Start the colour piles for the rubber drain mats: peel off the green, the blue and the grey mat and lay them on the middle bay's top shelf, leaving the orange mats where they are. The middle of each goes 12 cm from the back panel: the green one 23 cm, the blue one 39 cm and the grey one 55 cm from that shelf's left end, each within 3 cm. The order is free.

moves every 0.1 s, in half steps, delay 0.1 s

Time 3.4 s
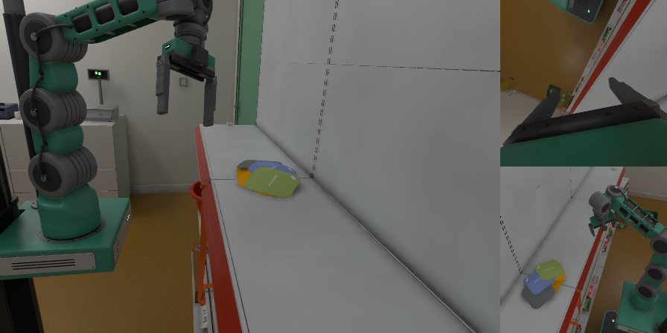C519 R468532407504590457566530569110e390495430

hold
R504506505504508499500
R510514511509518497494
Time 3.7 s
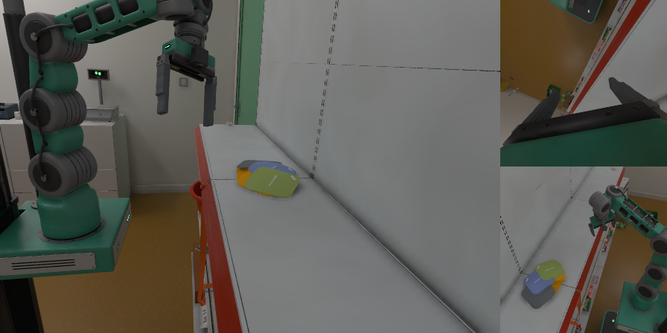C519 R468532407503590457567530568110e390495430

R525526521514534493500
R538536528521548488494
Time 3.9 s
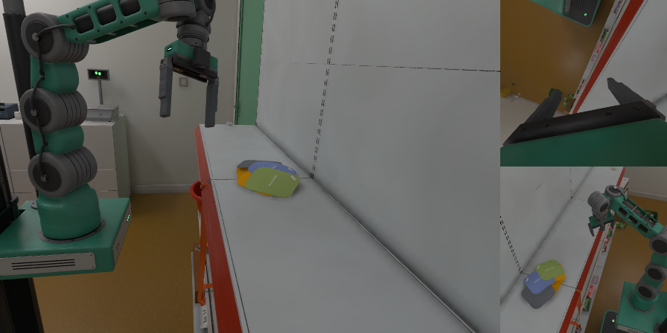C519 R470534409501592461574525562104e392495430

R552544536527556486500
R561550537528560483494
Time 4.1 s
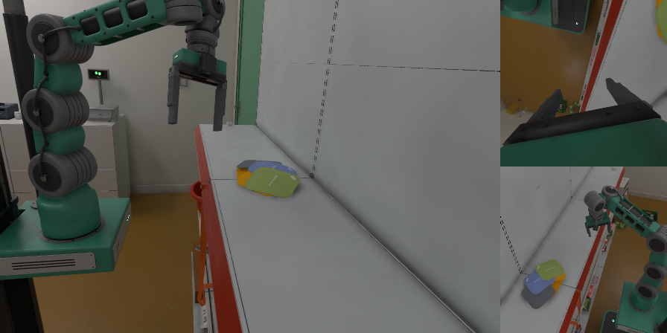C519 R473537412499594467583519553098e394496429

R571552537528560483500
R581554540527558481492
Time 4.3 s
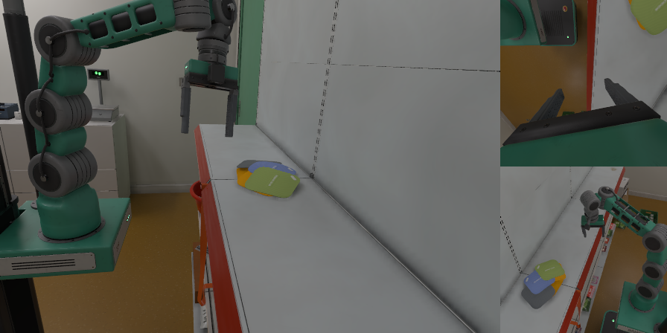C519 R479542415499597476593510536092e398496428

R594556542528556479500
R604558545532554477490
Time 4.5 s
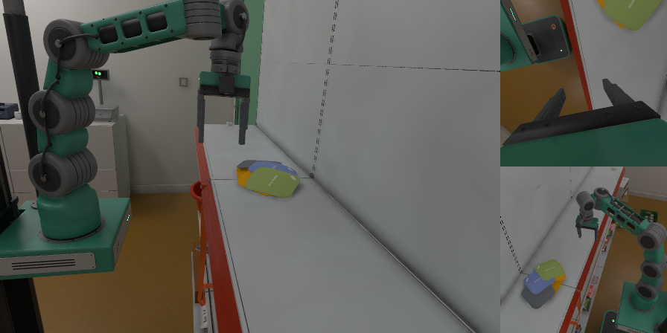C519 R488548419501599485599502517084e404498427

R610558549535550479500
R613556556537544480489
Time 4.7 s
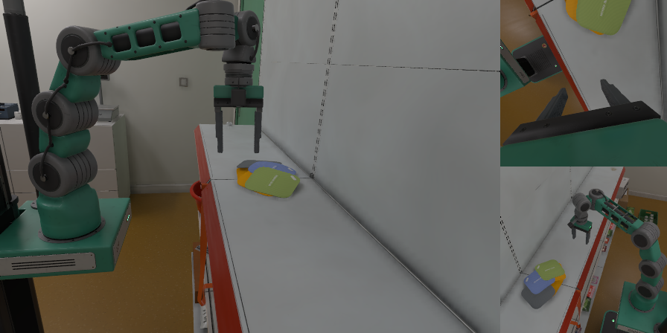C519 R498554423506600495600494498074e411501426

R610552568541538483500
R606548580546532485487
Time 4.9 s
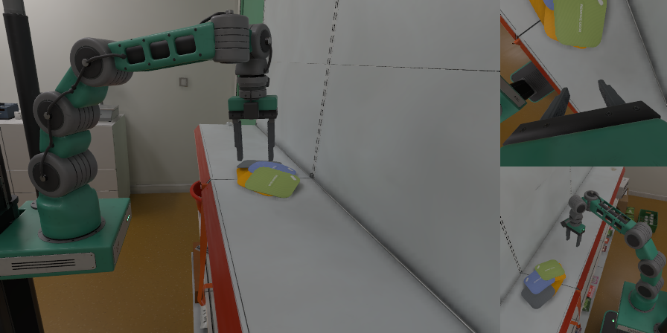C519 R512561431514599509597488479065e422509423

R596542592552528491500
R586536605558526496494
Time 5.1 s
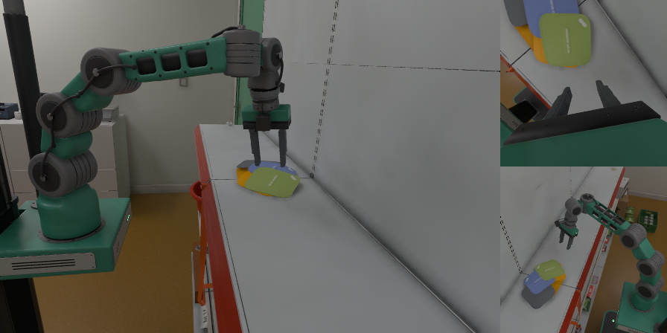C519 R521565439518596523594490468053e427512422

R572532608561524503500
R558528604563524509500
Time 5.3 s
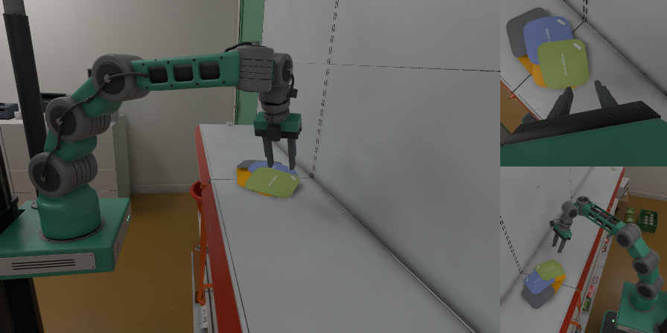C519 R529569450520590540591498459050e433515421

R546530590561526514500
R539530571553526517500
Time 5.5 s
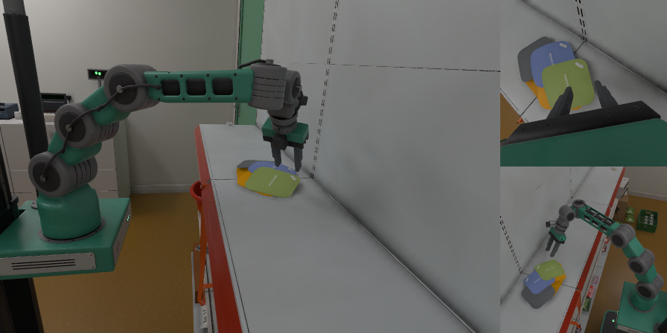C519 R534572459520581555587511452050e439520419

R533528550542522514500
R526524531529518510500
